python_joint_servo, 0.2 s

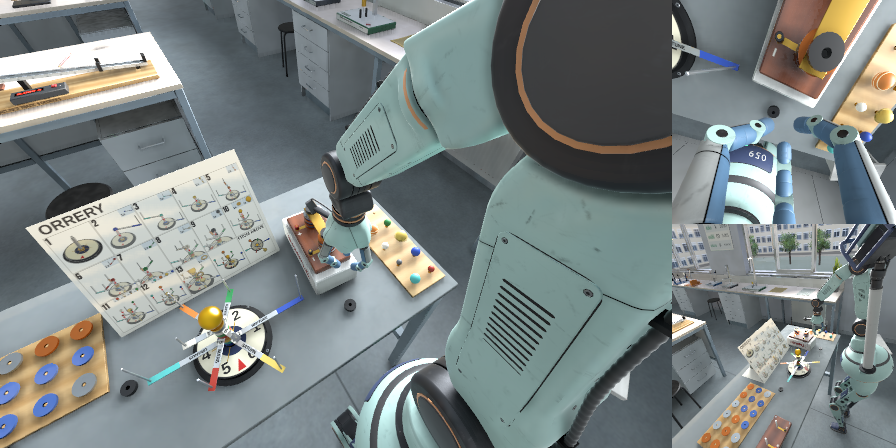R joints 6 0 136 2 37 93, 298 -32 1005, 0 1 -100, -18 -98 -1, 27, tips 0 -21 146, 19 10 147, -19 11 147. Torso joints 294. Base. Camera 34 168 1540, 52 -35 -78, -55 -84 0
arm.servo_j([0.110, 0.003, 2.377, 0.030, 0.651, 1.623])
arm.gripper.move(0.027)
arm.move_thumb(0.000, -0.021, 0.146)
arm.move_index(0.019, 0.010, 0.147)
arm.move_middle(-0.019, 0.011, 0.147)
torso.move(0.294)
base.move(0.000, 0.000, 0.000)

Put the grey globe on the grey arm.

arm.servo_j([0.278, 0.069, 2.390, 0.047, 0.572, 1.397])
arm.gripper.move(0.028)
arm.move_thumb(0.000, -0.022, 0.146)
arm.move_index(0.020, 0.011, 0.147)
